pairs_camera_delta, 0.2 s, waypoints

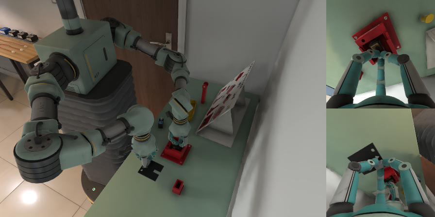R -67 202 808, 3 73 69, -5 -69 73, 12, tips 0 -14 146, 11 6 146, -13 7 146. L 76 159 967, 3 73 69, 45 -62 64, 4, tips 0 8 146, 9 -4 146, -10 -4 147. Base. Camera 860, -3 -73 -69

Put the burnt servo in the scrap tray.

R: position x=+0 y=+0 z=+0 rotation rx=-0.1 ry=+0.0 rz=+0.0 grip=-12 thumb thumb_x=+0 thumb_y=+8 thumb_z=-4 index index_x=-8 index_y=-5 index_z=-4 middle middle_x=+10 middle_y=-8 middle_z=-6 | L: position x=+2 y=-38 z=-19 rotation rx=+0.0 ry=+0.0 rz=+0.0 grip=-4 thumb thumb_x=+0 thumb_y=-6 thumb_z=-3 index index_x=-10 index_y=+3 index_z=-5 middle middle_x=+11 middle_y=+4 middle_z=-6 | base forward=+0 left=+0 turn_left=+0.0
